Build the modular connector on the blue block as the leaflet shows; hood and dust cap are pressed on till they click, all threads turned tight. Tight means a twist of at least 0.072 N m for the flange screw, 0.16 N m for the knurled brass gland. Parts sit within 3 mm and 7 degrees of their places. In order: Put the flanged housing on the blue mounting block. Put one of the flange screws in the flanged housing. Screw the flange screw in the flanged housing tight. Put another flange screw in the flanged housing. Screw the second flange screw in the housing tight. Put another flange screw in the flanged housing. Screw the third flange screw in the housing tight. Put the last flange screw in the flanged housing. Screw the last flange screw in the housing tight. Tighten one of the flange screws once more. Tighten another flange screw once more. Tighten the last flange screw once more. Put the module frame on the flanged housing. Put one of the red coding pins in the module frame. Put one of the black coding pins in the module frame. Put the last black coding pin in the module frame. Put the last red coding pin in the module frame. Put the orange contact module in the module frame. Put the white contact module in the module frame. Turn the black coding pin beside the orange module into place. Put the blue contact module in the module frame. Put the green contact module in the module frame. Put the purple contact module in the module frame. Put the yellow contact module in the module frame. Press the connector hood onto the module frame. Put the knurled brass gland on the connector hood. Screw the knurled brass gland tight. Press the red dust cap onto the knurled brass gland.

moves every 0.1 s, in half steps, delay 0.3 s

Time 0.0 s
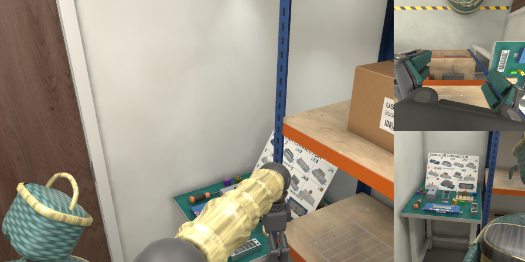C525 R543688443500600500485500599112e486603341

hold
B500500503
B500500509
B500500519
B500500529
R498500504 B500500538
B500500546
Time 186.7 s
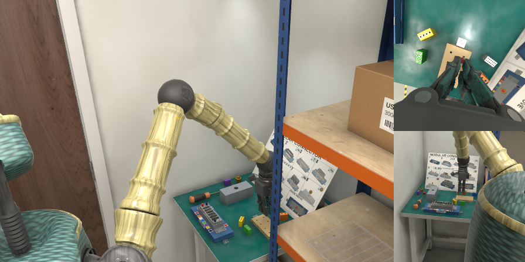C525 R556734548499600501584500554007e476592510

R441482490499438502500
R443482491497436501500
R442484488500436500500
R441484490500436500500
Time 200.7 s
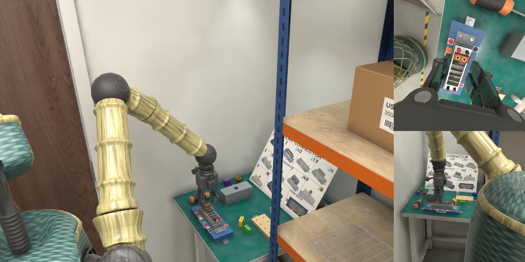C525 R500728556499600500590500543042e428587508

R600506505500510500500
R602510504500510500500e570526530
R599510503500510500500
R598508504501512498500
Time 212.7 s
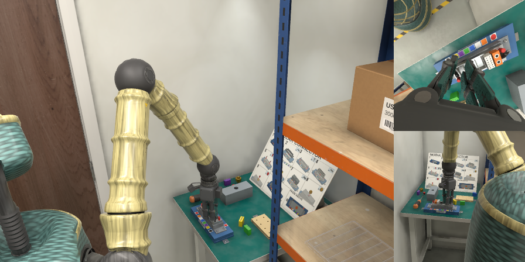C525 R501734540499600500533500594018e452575496

R500498496
R500498496
R498498495
R498498495
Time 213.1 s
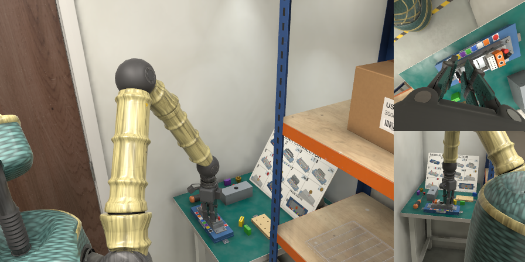C525 R501734539499600500533500594018e452575495

hold
R499498497
hold
hold
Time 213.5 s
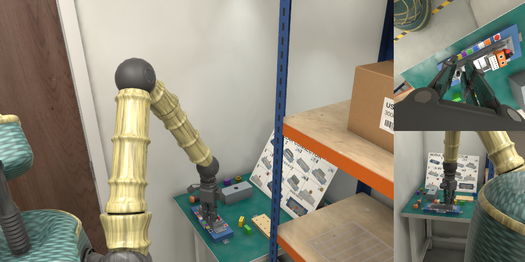C525 R501733538499600500533500594018e452574495

R498500499
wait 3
R500494500
R500486500
R498478499500498500500
R497472503498494499500
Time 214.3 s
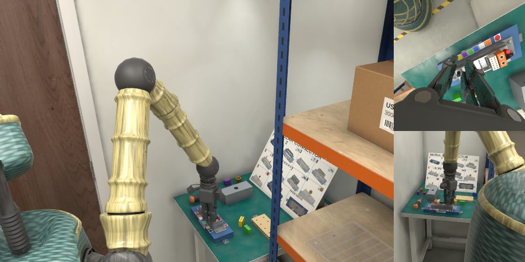C525 R500733538499600500533500594018e452574494

R491472520490478498500
R484478539482458497500
R479488550474444494500
R481496551472436490500
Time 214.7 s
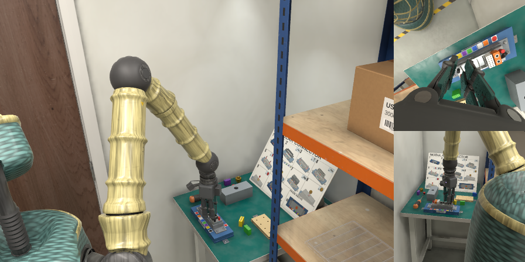C525 R500727539500600497525503597018e447573493

R482500549473432486500
R482502547474430485500
R482502547477430482500
R483500549480432476500
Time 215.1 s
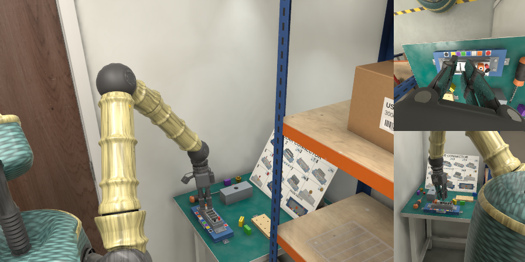C525 R496726550512597480480522596018e433581502

R483498551483432473500
R479500554487434475500
R485506550491446479500e441530506
R494512541494460482500e480516507
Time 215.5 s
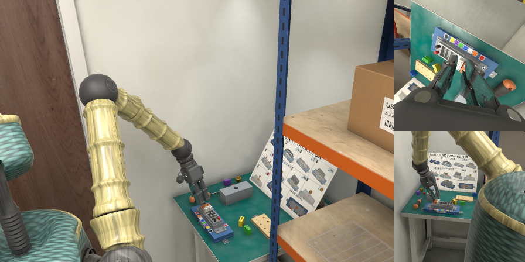C525 R493726560536590477445540573018e420587507

R506520522498476488500e506508511
R512522507e510508513
R509514499501498498500e505508509
R503504499
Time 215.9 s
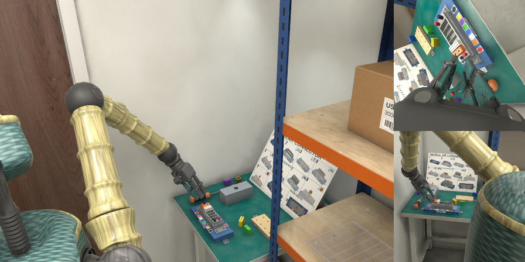C525 R491729570556582489429554545018e409594509

hold
hold
hold
R500500500
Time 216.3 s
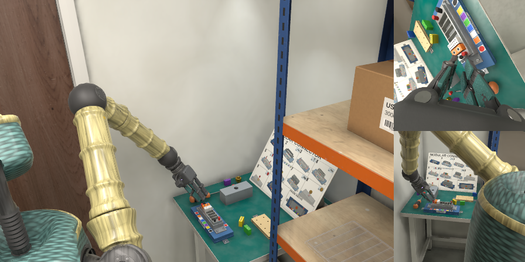C525 R492731570557582490429555545018e409595511

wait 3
R500500500500500500495
R503500499
R505502498502500501500
R505504498
R505504498
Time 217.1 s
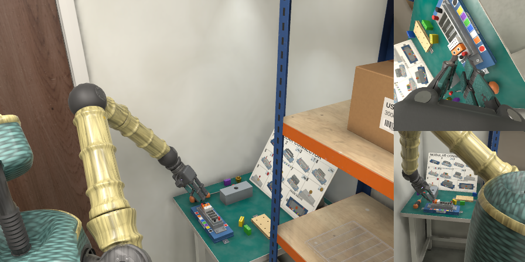C525 R492731570557582490429555545013e409595511

R503506497
R503508497
R504506500
R504506500
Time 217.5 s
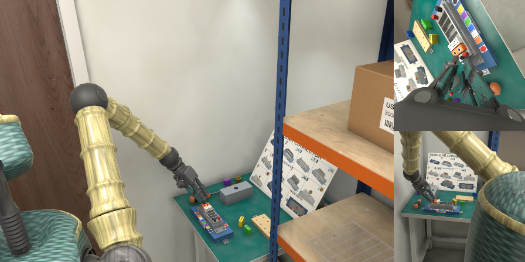C525 R493732569557582490429554545013e410596511

R503504499
R501504498
hold
R500500500
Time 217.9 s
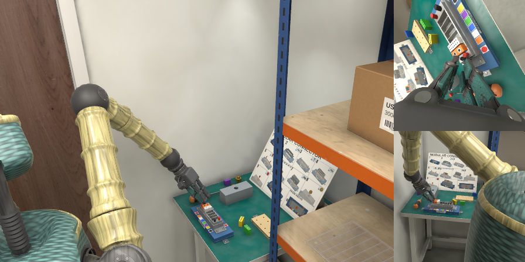C525 R494733569557582490429554545013e411597512

R502500501
hold
hold
hold
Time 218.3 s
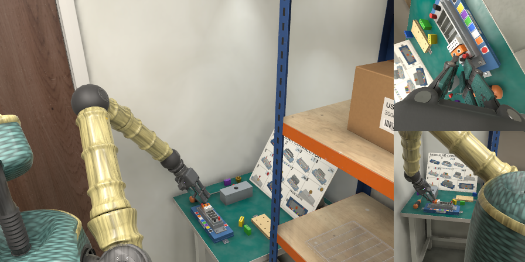C525 R494734569557582490429554545013e411597512

hold
R498500499500500500495
hold
hold
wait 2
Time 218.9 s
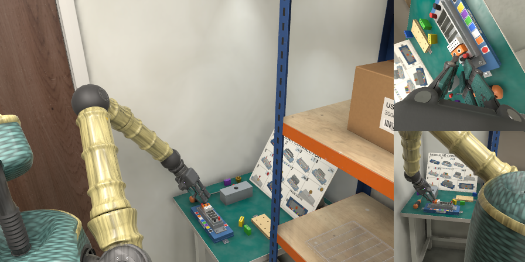C525 R494734569557582490429554545008e411597513

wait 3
R500500500499500502500
R500500500498500506500
R502498501497500512500
R506498500496500516500
R506498500494500519500
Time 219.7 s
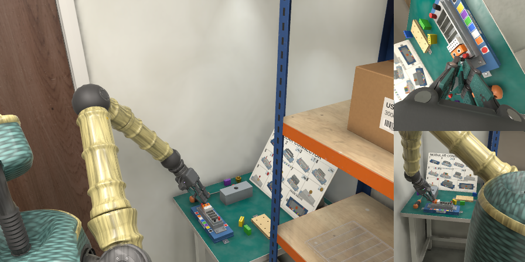C525 R494734569556582490429554545008e411597513

R506500502494500524500
R506500500493500527500
R506500500493500527500
R508500501494500524500
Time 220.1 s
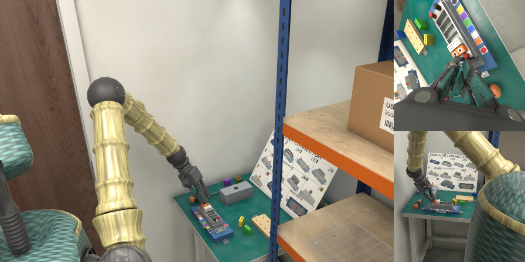C525 R496734570543589486421545543008e430590511

R504500502495500522500
R496500498500500494500
hold
hold
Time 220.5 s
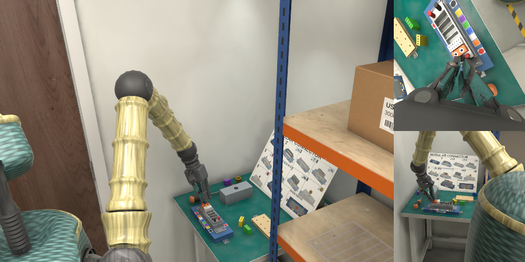C525 R497734570528594482415533541008e447587510

R498496499
hold
hold
hold
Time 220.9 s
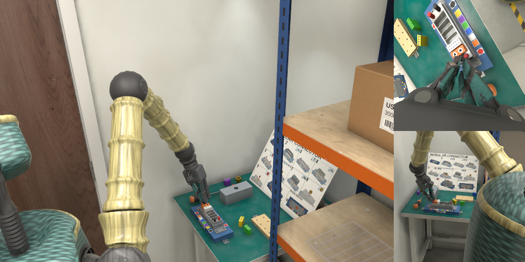C525 R496734569532593483416536541008e444587510

hold
hold
hold
hold
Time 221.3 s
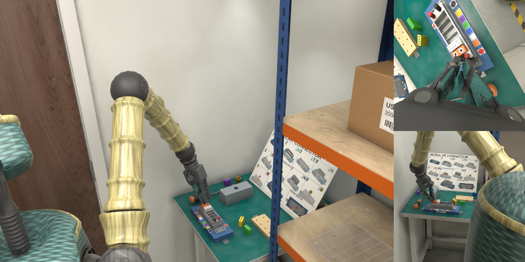C525 R496734570532593483416536541008e444587510

hold
hold
hold
R500500500501500503500
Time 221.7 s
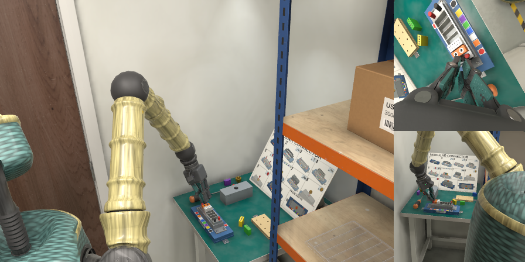C525 R496734570532593483416536541008e444587510

R500498500500500506500
R502498501499500508500
R504500502498500510500
R502500501497500512500
R503500499496500514500
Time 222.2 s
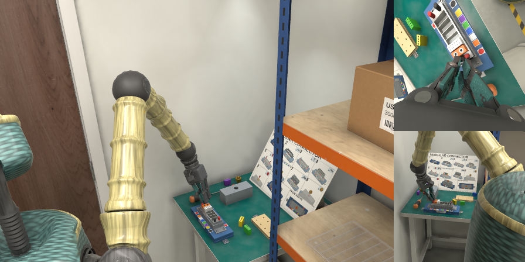C525 R496734570529594483415534541008e448587509

R503500499496500514500
R504500502496500514500
R504500502496500516500
R502500501496500516500
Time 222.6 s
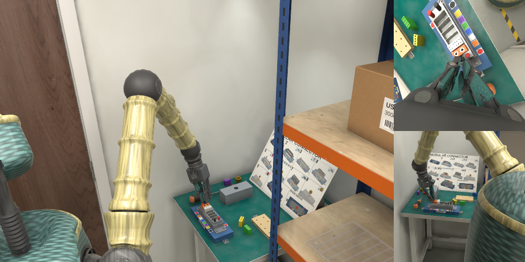C525 R497734570521596480413527540008e458586508

R502500501496500516500
R501500503496500516500
R504502502496500516500
R504502502496500514500
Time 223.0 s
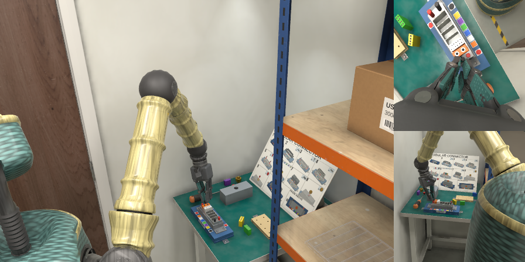C525 R498734570510597477410518539008e470588507

R504502502496500514500
R502500501496500514500
R502500501498500514500
R503502499497500512500
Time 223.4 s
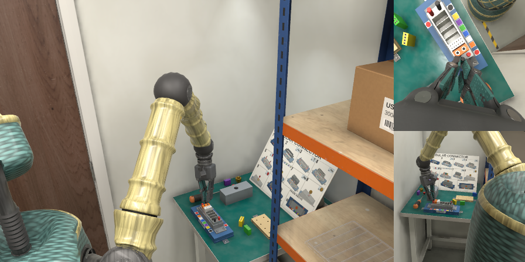C525 R499734571500597475408511539008e478590506

R503502499498500510500
R499500502499500508500
R498498499499500497500
R499500497500500494500
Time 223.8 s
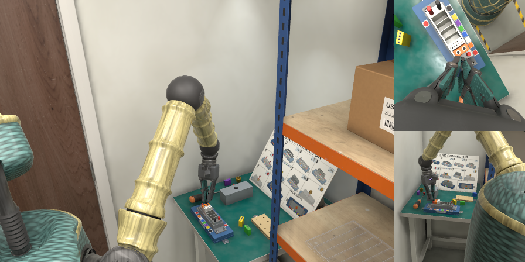C525 R500735571490595472408502539008e489593505

hold
R498498499
hold
hold
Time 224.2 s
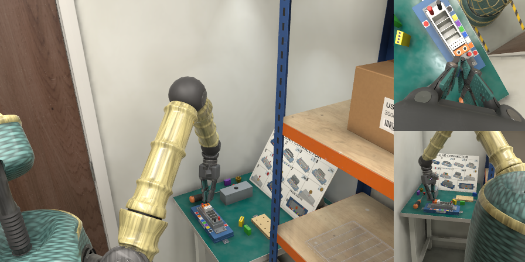C525 R500735571490595471408502539008e488593505

hold
hold
hold
R502500501
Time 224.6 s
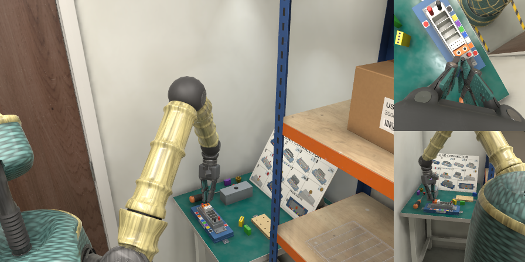C525 R499735571490595472408502539008e487593505

hold
hold
hold
hold
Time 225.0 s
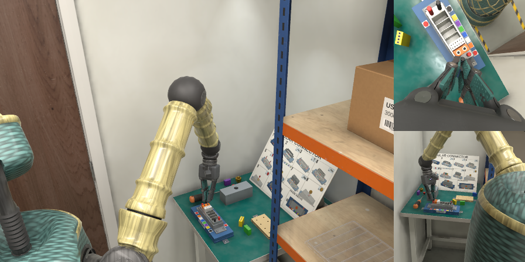C525 R500735571490595472408502539008e488593505

R500500500500500500506
hold
hold
R498498499
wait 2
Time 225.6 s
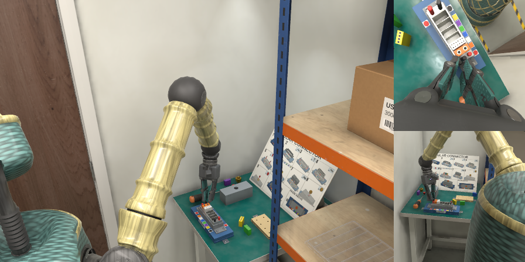C525 R500735571490595472408502539014e488593505

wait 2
R500494500
R498486499
R498478499
R498474499501506498500
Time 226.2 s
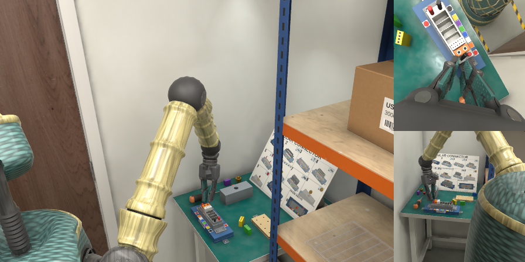C525 R500735571490595472408502539014e488593505

R498476499503532499500
R497478497505558498500
R494482493506576496500
R491486492504584495500
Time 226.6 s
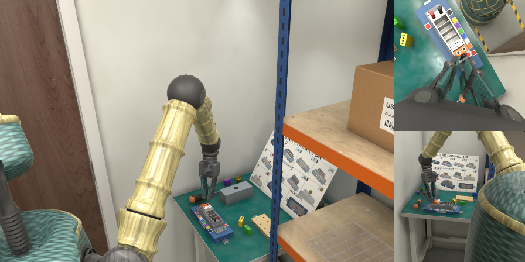C525 R500731571490596472409502540014e487590503

R491490492504588495500
R491492490505588493500
R492496488503588493500
R491496490500588494500
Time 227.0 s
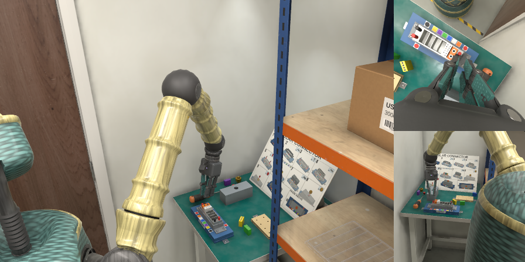C525 R498727570480597486449502586014e481583498

R492498492500588494500
R493500491499588493500
R494500489497588492500
R493500491497588492500
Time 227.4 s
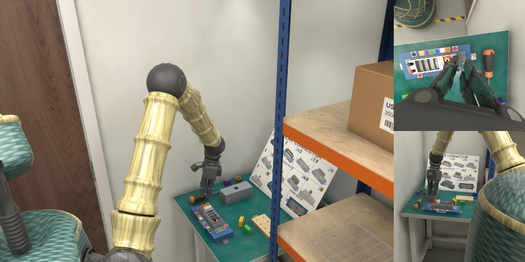C525 R496726568480598501514501599014e468578497

R491500490496588494500
R491500490493588495500
R493500491493588497500
R491500490493588497500
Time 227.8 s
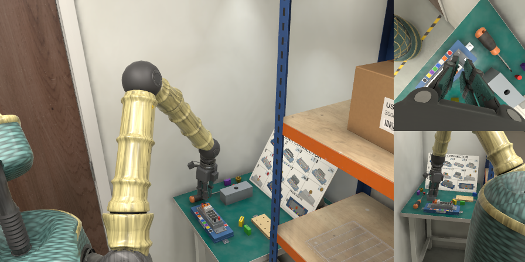C525 R495726565490599510573501568014e448578500

R492500488492588499500
R492500488492588499500
R490502487493588501500
R491504485493586501500
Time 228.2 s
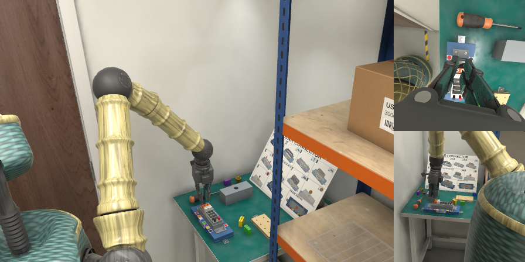C525 R494726563498600508600501508014e424586506

R493506486495574502500
R491510490495558502500
R494514493497536503500
R499518497499518502500
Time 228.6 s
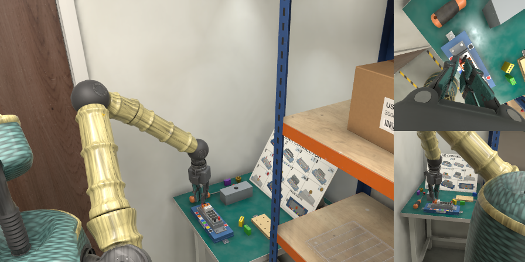C525 R492727561501600503587501452014e411594510

R501512498500508500500
hold
R498500499
hold
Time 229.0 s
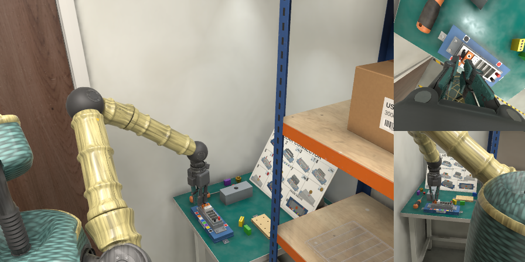C525 R491730559499600501568501427014e406600513

hold
hold
hold
R500500500500498500500
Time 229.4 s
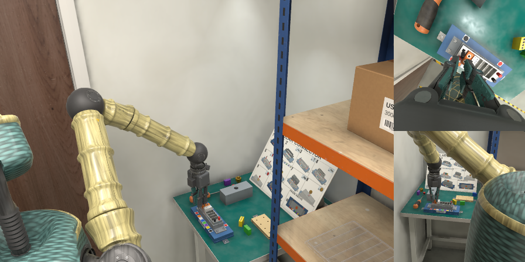C525 R491730559500600501568501427014e406600513

R502502501498496499500
R504506502499496497500
R502508501
R498508499
R498506499
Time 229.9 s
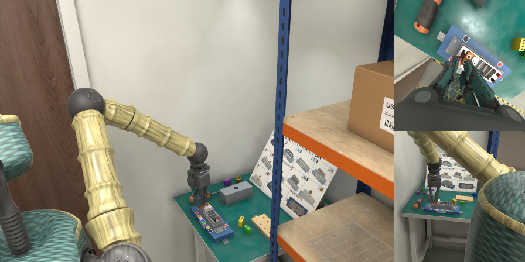C525 R491731559500600500569500428014e406600513

R500506500
hold
R500502500
hold
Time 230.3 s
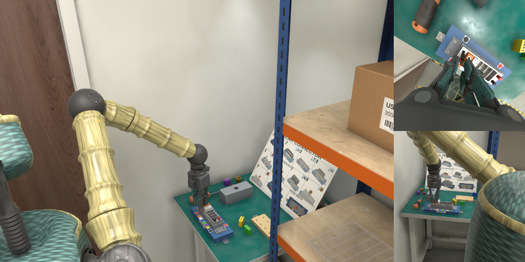C525 R491732559501600500570500428014e406601514

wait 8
R498500499500500500494
hold
hold
hold
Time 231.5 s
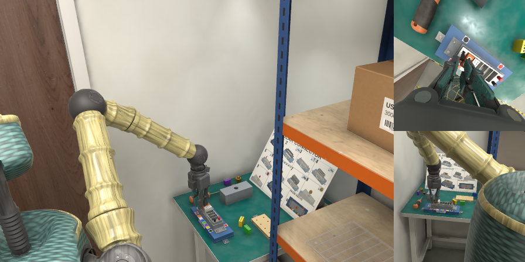C525 R491733559501600500570500428014e407601514

hold
hold
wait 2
R500500500500500500507
hold
